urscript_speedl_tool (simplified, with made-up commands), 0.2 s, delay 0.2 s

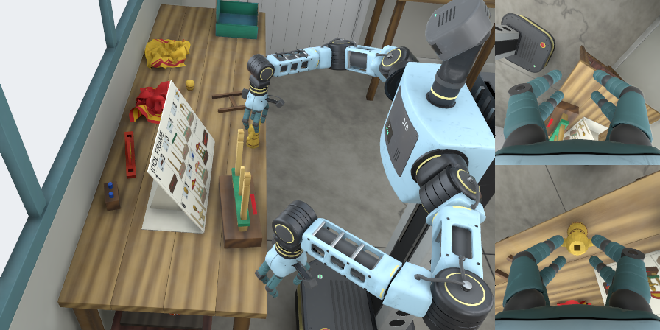R 97 998 1185, 0 100 0, -39 0 -92, 39, tips 18 -27 131, 19 28 131, -19 27 131, -19 -27 131. L 142 908 531, 1 100 2, -85 2 -52, 43, tips 19 30 131, 19 -30 131, -19 -30 131, -19 30 131. Base. Camera 1098, 5 71 70, 100 -7 0

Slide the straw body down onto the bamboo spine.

right: speedl(in_tool([0.000, 0.001, 0.036, 0.00, 0.00, 0.00]), a=5)
right: rq_move(175)
right: set_thumb([0.000, -0.029, 0.009])
right: set_index([0.000, 0.047, 0.015])
right: set_middle([0.000, 0.051, 0.015])
right: set_ring([0.000, -0.052, 0.015])
left: speedl(in_tool([0.000, 0.000, 0.000, 0.00, 0.00, 0.00]), a=5)
left: rq_move(155)
left: set_thumb([0.000, 0.000, 0.000])
left: set_index([0.000, 0.000, 0.000])
left: set_middle([0.000, 0.000, 0.000])
left: set_ring([0.000, 0.000, 0.000])
set_base([0.000, 0.000, 0.00])
